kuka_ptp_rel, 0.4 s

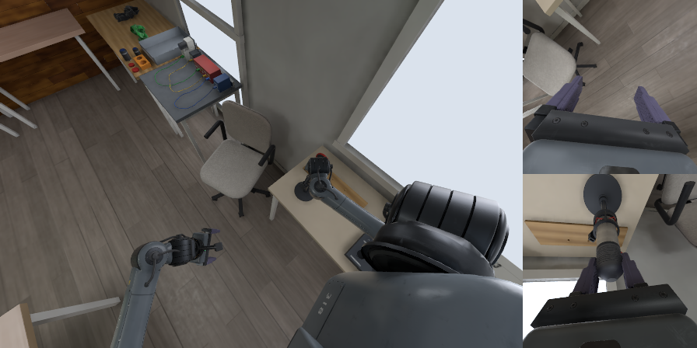R joints -28 15 12 113 49 -79 32, 252 -526 263, 5 -45 -89, 99 10 0, 42. L joints 40 18 -64 82 -74 -32 164, 400 3 248, -8 -30 -95, -53 82 -22, 94. Torso joints 733. Base. Camera 199 -49 1046, 28 -35 -89, -78 -62 0

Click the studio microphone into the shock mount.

R: PTP_REL {A1 0.00, A2 -0.09, A3 -0.03, A4 -0.15, A5 -0.03, A6 0.20, A7 0.02}
R: GRIP(61.1)
L: PTP_REL {A1 -0.02, A2 0.04, A3 0.01, A4 0.06, A5 -0.03, A6 -0.01, A7 0.03}
